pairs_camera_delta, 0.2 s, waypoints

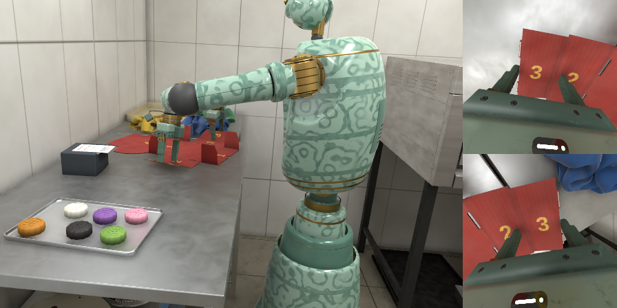R -62 -94 1681, 3 88 48, 38 -46 81, 80. L -221 15 1302, -12 99 10, 36 -5 93, 80. Base. Camera 445, 5 -95 -30

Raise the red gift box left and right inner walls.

R: position x=+2 y=+4 z=+6 rotation rx=-9.5 ry=-1.5 rz=+3.6 grip=-1 | L: position x=-2 y=+6 z=-3 rotation rx=+9.4 ry=+1.7 rz=-3.7 grip=-1 | base forward=+0 left=+0 turn_left=+0.0
